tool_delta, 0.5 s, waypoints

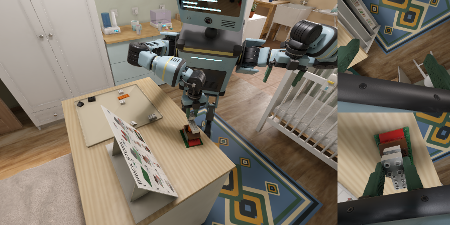R 129 599 644, 1 100 0, 97 -1 24, 31. L 504 397 656, 0 100 0, 97 0 -25, 110. Base. Camera 1583, 1 67 74, 100 -2 0

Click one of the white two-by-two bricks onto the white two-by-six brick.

R500500513500500500469 L500500500
